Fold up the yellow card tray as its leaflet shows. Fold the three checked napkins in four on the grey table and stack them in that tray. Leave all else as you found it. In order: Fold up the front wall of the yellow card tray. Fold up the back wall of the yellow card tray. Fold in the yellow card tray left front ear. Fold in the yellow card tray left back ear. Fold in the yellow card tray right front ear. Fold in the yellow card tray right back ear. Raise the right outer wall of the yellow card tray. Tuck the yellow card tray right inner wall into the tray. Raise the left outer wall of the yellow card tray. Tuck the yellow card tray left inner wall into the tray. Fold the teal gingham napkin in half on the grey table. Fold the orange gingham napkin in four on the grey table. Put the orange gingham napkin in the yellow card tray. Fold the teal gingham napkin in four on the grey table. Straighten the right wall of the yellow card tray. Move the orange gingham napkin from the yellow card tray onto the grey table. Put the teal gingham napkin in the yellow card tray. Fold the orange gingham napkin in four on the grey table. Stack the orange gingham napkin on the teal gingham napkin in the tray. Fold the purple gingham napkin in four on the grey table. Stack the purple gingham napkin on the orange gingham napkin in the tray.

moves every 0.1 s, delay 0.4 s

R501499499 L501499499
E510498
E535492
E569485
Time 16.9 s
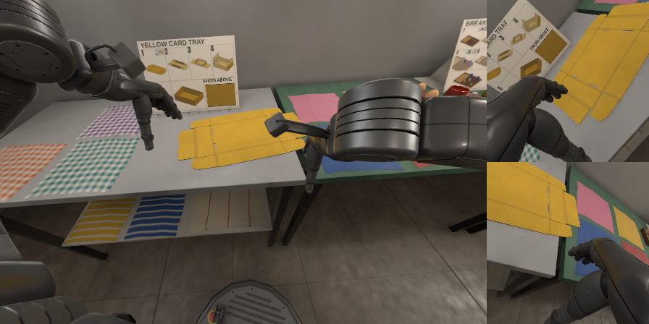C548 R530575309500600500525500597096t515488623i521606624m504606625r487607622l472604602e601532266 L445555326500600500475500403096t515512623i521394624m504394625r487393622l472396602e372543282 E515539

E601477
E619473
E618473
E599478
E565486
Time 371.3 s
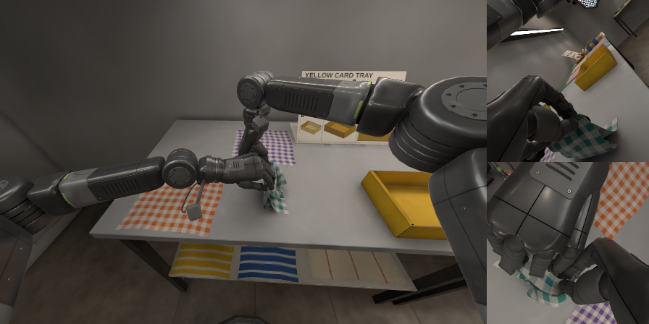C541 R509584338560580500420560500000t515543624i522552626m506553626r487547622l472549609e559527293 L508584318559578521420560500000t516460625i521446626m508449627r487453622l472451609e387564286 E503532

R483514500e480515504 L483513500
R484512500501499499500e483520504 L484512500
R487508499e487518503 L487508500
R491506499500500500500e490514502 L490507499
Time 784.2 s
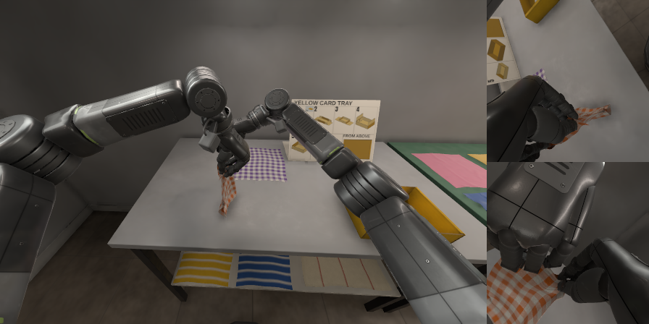C538 R479576353463593494409462484000t516541625i521553626m502548624r488547621l472549609e560565303 L482576332460591514409462484000t514461625i521449626m504450627r488453622l473451610e408538301 E502534

R516502498501502499500 L515502498501502499500
R517502498500502499500e515500497 L515502498500502499500
R516502498500502499500 L515502498500502499500
R516502499500503499500 L515503498500502498500
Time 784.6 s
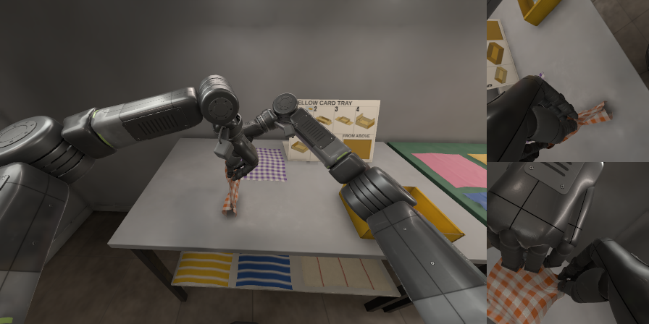C538 R484579353463593494409462484000t516541625i521553626m502548624r488547621l472549609e564567302 L487579332460591514409462484000t514461625i521449626m504450627r488453622l473451610e412539303 E502534

R516502499500502499500 L515503498501502498500
R516503499500502498500 L515503498501502499500
R516504498500502498500 L515503498500502499500
R515504498500502498500 L514504498500503498500e509500502
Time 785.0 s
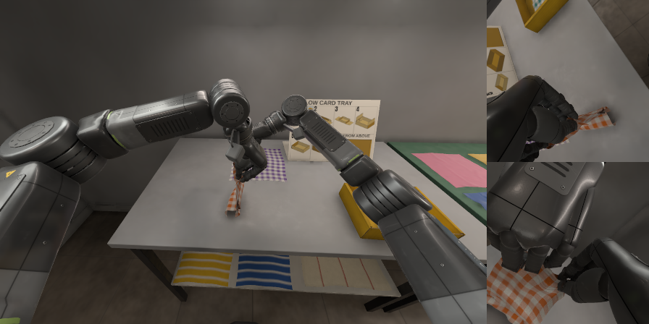C538 R491580353464593496408464487000t516541625i521553626m502548624r488547621l472549609e571568301 L494580331462591515408464487000t514461625i521449626m504450627r488453622l473451610e416540305 E502534

R516504499500502498500 L514505498500503497500e507503502
R514504498500502497500 L513505498501502497500e507503502
R515506498500502497500 L513506498500502497500
R514505499501502497500 L513505499501502497500
